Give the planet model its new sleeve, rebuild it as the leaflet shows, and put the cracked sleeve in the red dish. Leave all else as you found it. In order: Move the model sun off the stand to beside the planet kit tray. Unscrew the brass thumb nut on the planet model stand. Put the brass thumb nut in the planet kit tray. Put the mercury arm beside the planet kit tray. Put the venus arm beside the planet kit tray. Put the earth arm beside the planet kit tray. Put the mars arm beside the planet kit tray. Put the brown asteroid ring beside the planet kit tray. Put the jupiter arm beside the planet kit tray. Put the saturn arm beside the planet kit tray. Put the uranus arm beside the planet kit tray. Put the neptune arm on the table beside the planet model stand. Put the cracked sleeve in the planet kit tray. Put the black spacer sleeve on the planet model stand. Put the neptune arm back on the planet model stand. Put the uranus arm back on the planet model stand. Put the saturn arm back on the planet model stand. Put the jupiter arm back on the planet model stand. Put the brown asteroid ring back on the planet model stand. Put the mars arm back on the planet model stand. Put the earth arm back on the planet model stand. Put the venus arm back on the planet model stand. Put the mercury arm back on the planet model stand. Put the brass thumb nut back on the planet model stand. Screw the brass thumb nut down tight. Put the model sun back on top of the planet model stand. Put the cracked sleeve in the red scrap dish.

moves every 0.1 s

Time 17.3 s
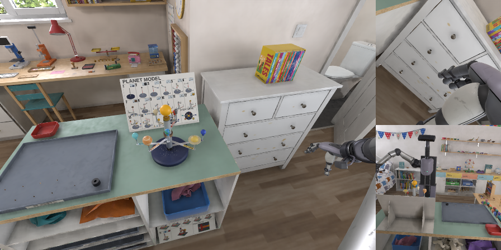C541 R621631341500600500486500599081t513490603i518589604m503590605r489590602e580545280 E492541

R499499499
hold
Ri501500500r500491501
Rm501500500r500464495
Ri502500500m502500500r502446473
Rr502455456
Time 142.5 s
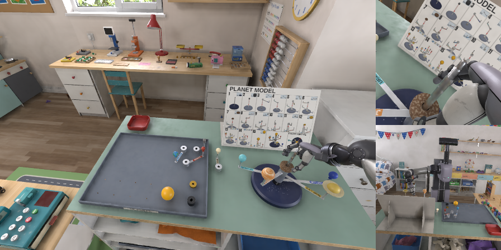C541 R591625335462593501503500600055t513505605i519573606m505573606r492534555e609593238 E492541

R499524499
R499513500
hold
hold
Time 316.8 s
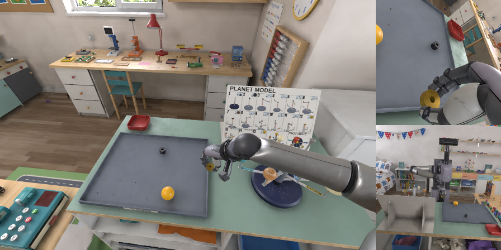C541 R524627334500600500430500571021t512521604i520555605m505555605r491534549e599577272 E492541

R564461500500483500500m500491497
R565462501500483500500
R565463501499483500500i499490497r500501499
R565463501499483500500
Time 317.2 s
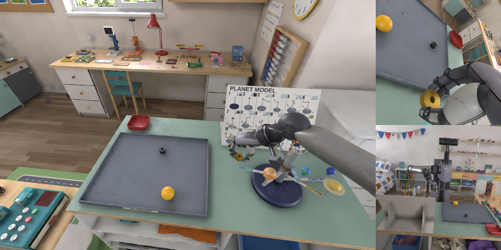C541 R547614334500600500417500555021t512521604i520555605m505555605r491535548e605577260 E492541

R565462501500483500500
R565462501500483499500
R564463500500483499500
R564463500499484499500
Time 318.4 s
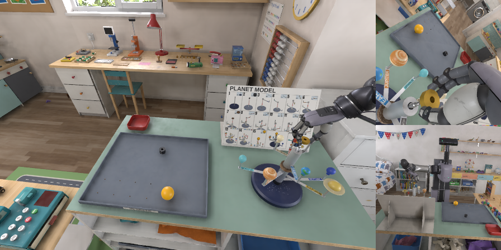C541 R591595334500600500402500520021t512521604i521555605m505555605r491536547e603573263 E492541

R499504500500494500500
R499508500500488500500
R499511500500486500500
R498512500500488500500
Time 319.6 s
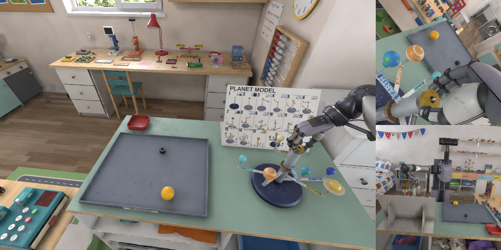C541 R590605335500600500400500502021t513521604i520555605m505555605r491536547e602574266 E492541

R500499500500524500500
R500499500500547500500
R500499499500563500500
R500500498500566501500t500520494
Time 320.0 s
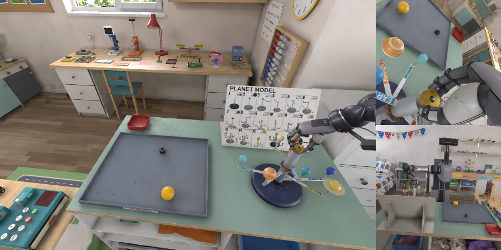C541 R591605335501600499416501554021t514522604i519556605m505555605r491536547e607577256 E492541

R499500499501567501500e511516457
R499500499501568500500
R499499499501568500500
R499500499501568500500
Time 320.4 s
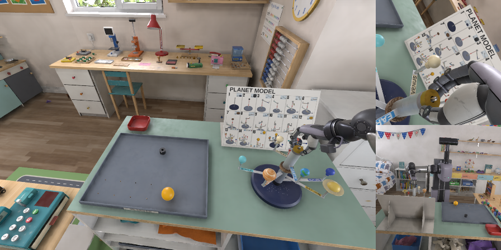C541 R591606335500600499484501599021t513522604i519556605m505556605r491536547e609583243 E492541

R499500499501567500500
R499499500501564500500
R499499500501545499500
hold
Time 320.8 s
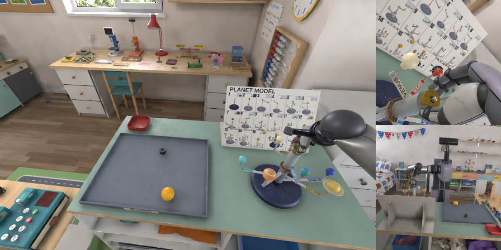C541 R591606335500600500549500587021t512522604i519556605m505556605r491536547e609582246 E492541

R499499499500507499500
hold
hold
R499499499500499500500t502515496i499491498m500492497
R499500499500494500500t501505499i500497499m500497499
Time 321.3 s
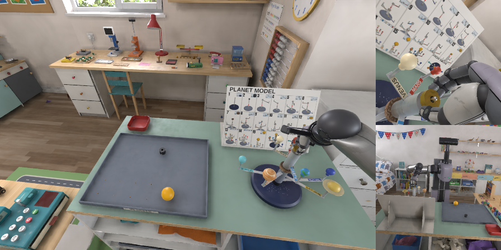C541 R591606335500600500552500586021t513522604i520556605m505556605r491536547e609581247 E492541

R499500499499475500500t500499500i500501500m500501500
R499500499499454500500t500498500i500502500m500502500
R499500499500440500500t499497500i499503500m500503500
R499499500501435501500t499496500i500504500m500504500
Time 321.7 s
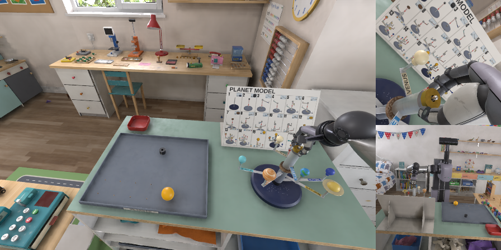C541 R590606334500600499508501600026t513520605i520559606m505559606r491536547e609583243 E492541

R499498500501434501500t499496500i500504500m500505500r500499504
R499498501501433500500t500497500r500498505
R499499501501433500500m500502500r500498506
R499499501501433500500r500499504
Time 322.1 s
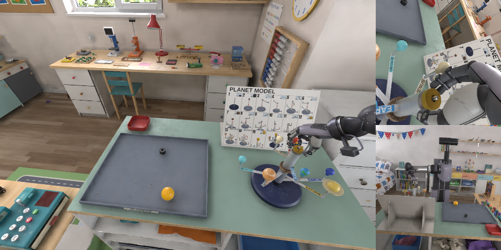C541 R591606335500600499432501574034t513516605i520563606m505563606r491534552e608581249 E492541

R499498500501433501500m500499500r500500503
R498498500501436501500i500499500r500500502
R498499500501456501500
R498499500500478500500
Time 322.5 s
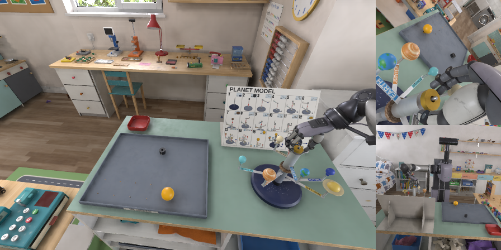C541 R591606335499600500400499507034t513516605i520562606m505563606r491534555e603574264 E492541

hold
hold
hold
R499499500500501500500t500504500i500495500m500495500
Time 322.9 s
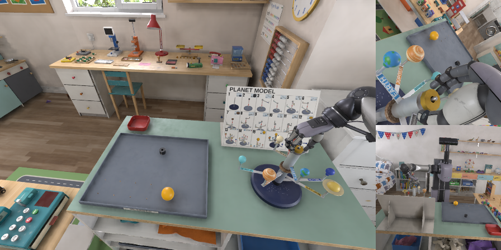C541 R591606335500600500400500502034t513516605i520562606m505562606r491534555e602573266 E492541

R499499500500502500500t500505500i500494500m500494500
R499499499500503500500t500505500i500494500m500494500
R499499499501503499500t500505500i500493500m500494500
R499500499501503500500t500499500i500498500m500494500
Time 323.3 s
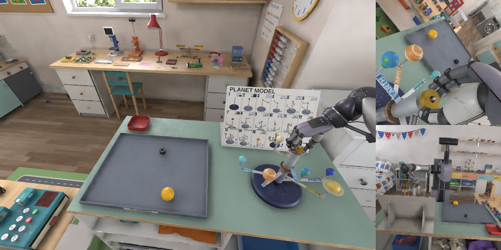C541 R591606335500600500400500505025t512520605i520557606m505557606r491534555e603573265 E492541

R499500499500506500500t501507498i500495498m500496498
R500500499500525500500t502515496i499492497m500493496r500500498
R500500499500545499500t502522493i499490496m500491495
R500499499500560500500r500500497
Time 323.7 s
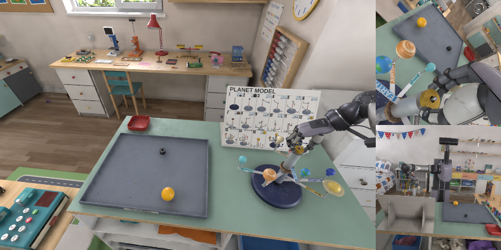C541 R591606334501600500405501531022t512521604i520556605m505555605r491534554e606576258 E492541

R499499499500565500500t503520494i498489497
R499499499501566501500m499490496r500500498
R499499499501566500500r500500498
R499499499501566500500
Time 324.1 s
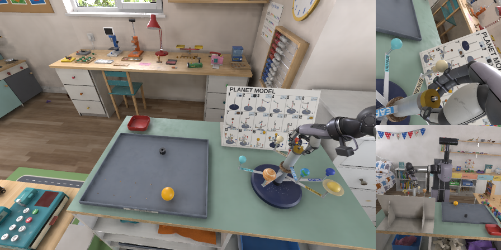C541 R591606335500600499456501590021t511522604i520556605m505556605r491534551e609584245 E492541

R499499499501566500500t505519494r500500498
R499499499501566500500
R499499499501562500500r500501498
R498498500501543499500
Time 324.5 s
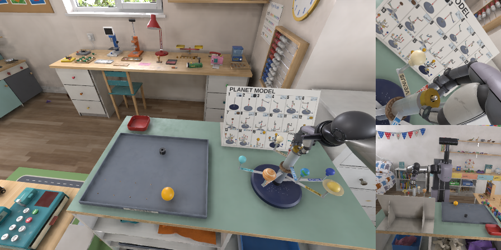C541 R591606334499600499534501594021t513522604i520556606m505556605r491534549e609583245 E492541

R498499500501522499500
Rr500501499
hold
hold
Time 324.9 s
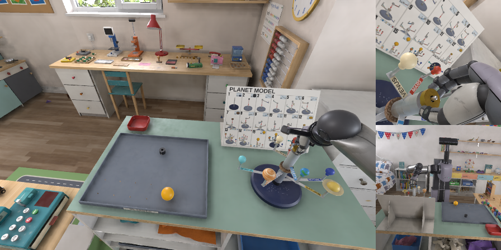C541 R591606335500600500552500586021t513522604i520556606m505556605r491536548e609582247 E492541

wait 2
R498499500500499500500t501510498i499494499m500495499
R498499500500495500500t499500500i500499500m500499500
R498499499499475500500t500498500i500501500m500501500
R499499499499454500500t500497500i500503500m500503500e503507483
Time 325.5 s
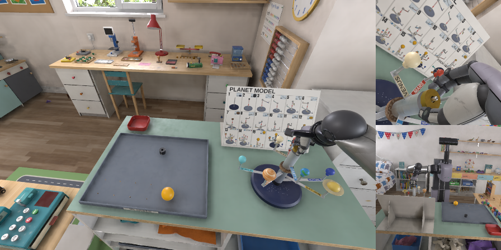C541 R590606334500600499536501593025t513520604i520558606m505557606r491536548e609582246 E492541

R499499499500439500500t500496500i500504500m500504500
R500499499501435500500i500506499m500505499r500499502
R500499500501434500500i500504499r500499504
R500499501501434500500i500502500r500498505
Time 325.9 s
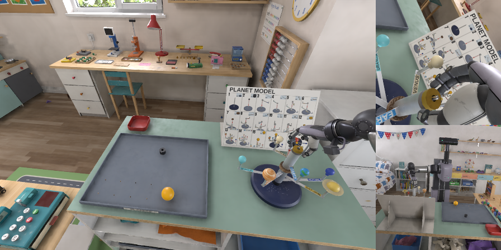C541 R591606334500600499458501591033t512517604i520563605m505562605r491535550e609584244 E492541

R499499501501433501500r500499505
R498498501501433501500r500500504
R498498500501433501500r500500503
R498498500501437500500
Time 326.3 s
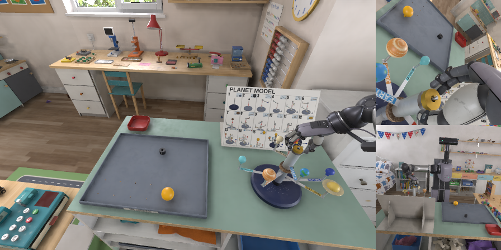C541 R591606334500600499405500530034t512516604i520563606m505563605r491534555e606577256 E492541

R498499500501456500500
R498499500500478500500
Re497502507
hold
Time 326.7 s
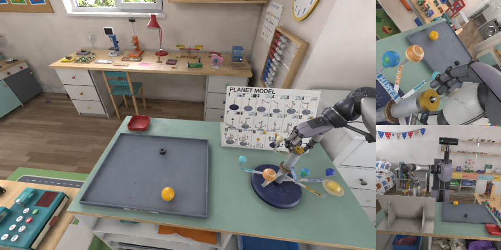C541 R590606335500600500400500502034t512516604i520563606m505563605r491534555e602573266 E492541

hold
hold
hold
Rt500504500i500494499m500497500
R499499499500502500500t500505500i500493499m500496500
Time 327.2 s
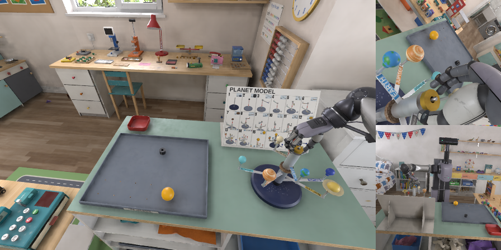C541 R590606335500600500400500502033t512517604i520562606m505563605r491534555e602574266 E492541

R499499500500503500500
R499499500500503500500t500501500i500496500m500496500
R499499500500503500500t500499500i500501500m500496500
R499499499500506500500m500496500
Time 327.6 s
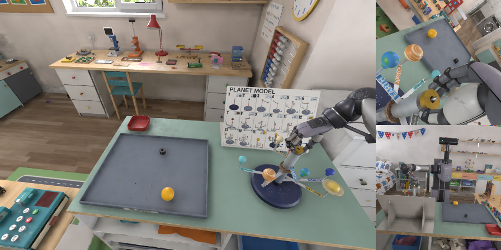C541 R590606335500600500400500506026t512519605i520557605m505558605r491534555e603574265 E492541

R499500499500524499500m500496500
R500500499500545499500t501504500i499498500m500499500
R500499499501560500500t501511498i499495499m500497499r500500498
R500498498501565500500t502518495i499491498m500494497
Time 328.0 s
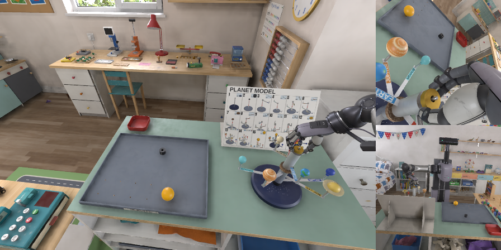C541 R591607335501600499413502548024t512520604i520557605m505557605r491534555e607578254 E492541

R499498499501566500500t502519494i499490497m500491496r500500497
R498499500501566500500i499488497m500489496
R498498500502566500500r500500498
R498498500502565500500r500500498
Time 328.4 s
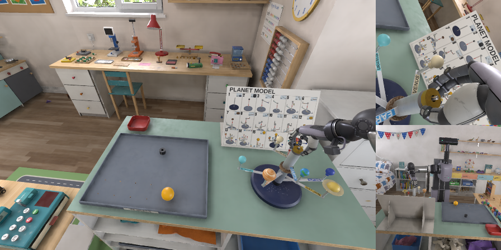C541 R591607335501600499476502597021t512522604i521556605m505556605r491534552e609584243 E492541

R499498500501565500500r500500498
R499498500501562500500
R499498500501544500500t503518495r500500498
hold
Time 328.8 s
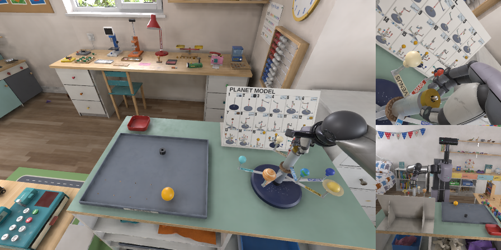C541 R591607334500600500547500588021t512522604i521556605m505556605r491534550e609582246 E492541

R499498499501507500500t503516496i498492498m500492497r500501498
Rt503514496i498493498m500493497r500501498
Rt503513497m500494498
Rr500501499
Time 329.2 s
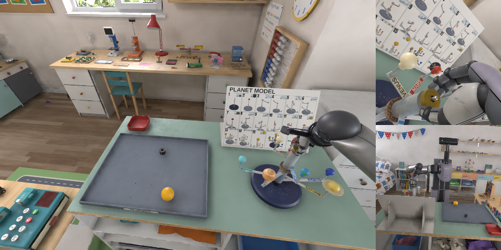C541 R591607335500600500552500585022t512522604i520556605m506556605r491535548e609582247 E492541

Rr500501499
hold
R498498499
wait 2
R498498499500499500500t501507499i499496499m500497499
R498498499500494500500t500499500i500499500m500499500
R498498499499475500500t500498500i500501500m500501500
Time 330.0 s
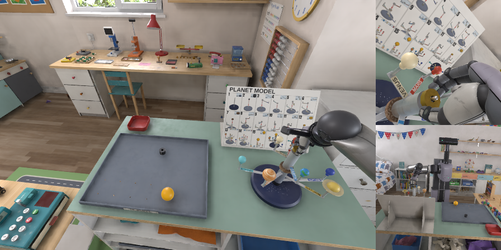C541 R590606334500600500550500587023t512521605i520557605m506557606r491536547e609582247 E492541

R498498499499454500500t500497500i500503500m500503500
R498499499500440500500t500496500i500504500m500504500
R499499499501435500500t500496500i500505500m500504499r500499502
R500499500501434500500i500503500m500503499r500499504
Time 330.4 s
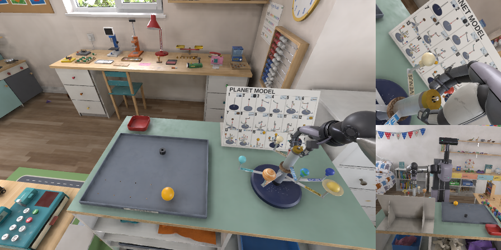C541 R590606334500600498488502599031t512517605i520561606m505561606r491535547e609584243 E492541

R500499501501433500500t500499500r500498506
R499499501501433501500r500499505
R498499500501433501500r500499504
R498499500501433501500r500500503
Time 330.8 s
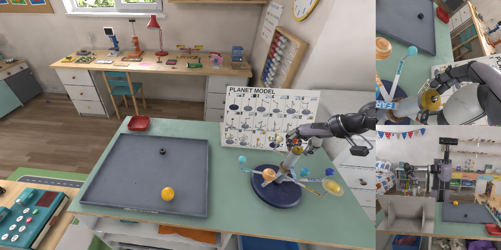C541 R590606334500600499419501558034t512516605i520563606m505563605r492534553e608579252 E492541

R498498500501437500500m500499500
R498498500501456500500e485489537
R498499500500478500500
hold
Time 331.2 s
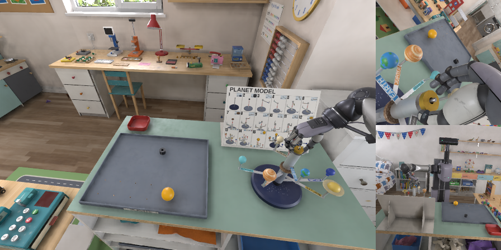C541 R590606334500600500400500503033t512516605i520563606m505562605r491534555e603574265 E492541

R500499499
hold
hold
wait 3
R500500499
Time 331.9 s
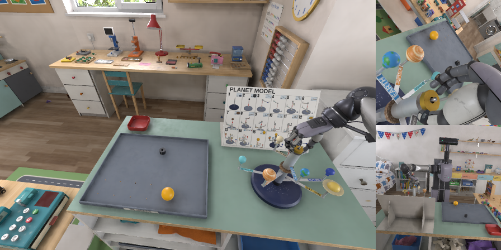C541 R590606334500600500400500502033t512516605i520563606m505562605r491534555e602574266 E492541

hold
hold
hold
R499499500500501500500t500505500i500495500m500496500
R499499500500502500500i500494500
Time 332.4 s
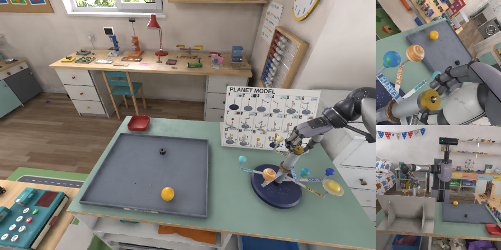C541 R591606334500600500400500503030t512518605i520560606m505560605r491534555e602574266 E492541

Rt500505500i500494500m500496500
R499499499500502500500t500505500i499494500m500496500
R498499499500503500500t501500500i499499500m500496501
R498499499500507500500t500501499i499498499m500501500
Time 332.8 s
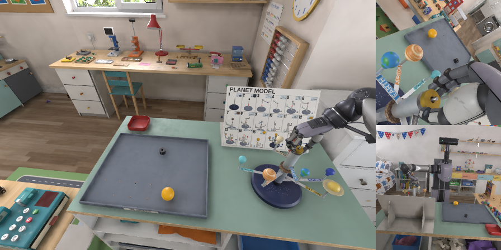C541 R590606334500600500400500506025t512519605i520557606m505557606r491534555e603574265 E492541

R499500500500525499500t501509498i499495499m500498499
R500500500500545499500t502518495i499491497m500495497r500500498
R499499499501559500500t503522493i499489497m499491496
R499499498501564500500t503520494r500500497
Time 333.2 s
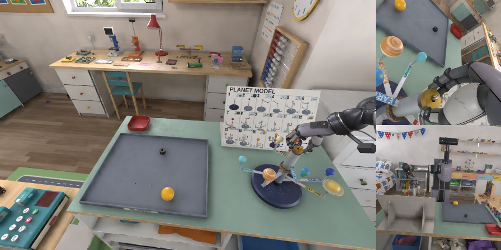C541 R591607335501600499418501557021t511522604i520556605m505557605r491534554e607578255 E492541

R499499499501565501500
R498499500501566500500i498489497m500491497r500500498
R498499500501566500500t505519494r500500498
R499499500501566500500
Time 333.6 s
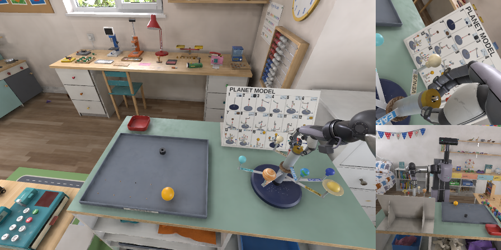C541 R590607335500600499485501599021t511523604i520556605m505557605r492534551e609584243 E492541

R499499500501566500500r500500498
R499499500501562500500
R499499500501543500500r500501498
R499499500501522499500
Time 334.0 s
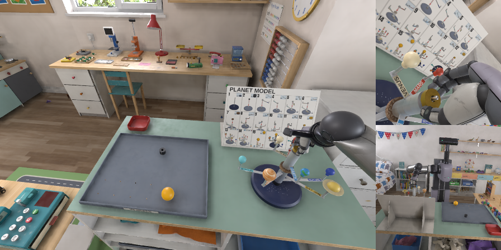C541 R591606334500600500549500587021t511522604i520556605m505557605r491534549e609582246 E492541

hold
Rr500501498
hold
Rt503514496i498491498m500494498r500501499
R499499500499499500500t501505499i499497499m500498499r500500501
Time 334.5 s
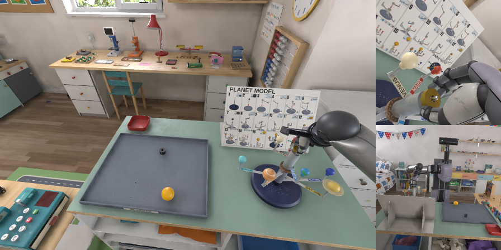C541 R591607335500600500552499586021t512522604i520556606m505557605r491536547e609582247 E492541

R499499500499494500500t500499500i500501500m500501500
R499499500499475500500t500498500i500502500m500502500r500499501
R499499499500454501500t500497500i500503500m500503500
R499499499500440501500t500496500i500504500m500504500
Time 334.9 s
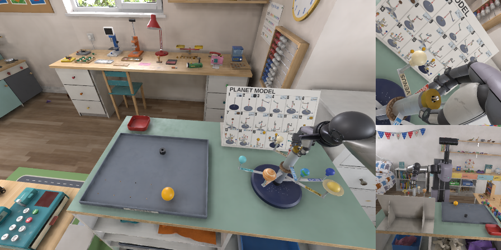C541 R590607334500600499518501598027t512519604i520559606m505559605r491535548e609583244 E492541

R500499499501435500500i500505499m500504500r500499503
R500499500501434500500t501498500i500503500m500503500r500499505
R499499501501433500500t501499500m500501500
R499499501501433500500r500500504
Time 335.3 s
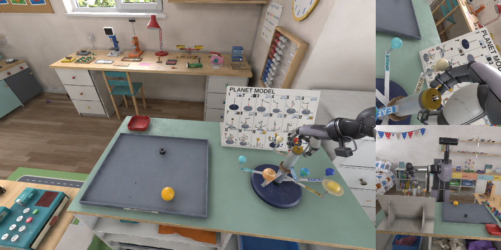C541 R591607334501600499440501580033t512517604i520563606m505563605r492534553e609583245 E492541

R498499501501433501500r500500503
R498498500501433501500
R498498500501437501500
R498498500501456500500m501500500
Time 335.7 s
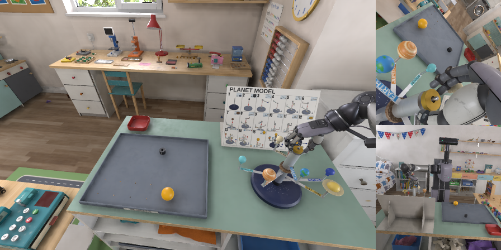C541 R590606334500600500401500513033t512516604i520563606m505563605r492534555e605575261 E492541

R498499500500478500500
hold
hold
hold
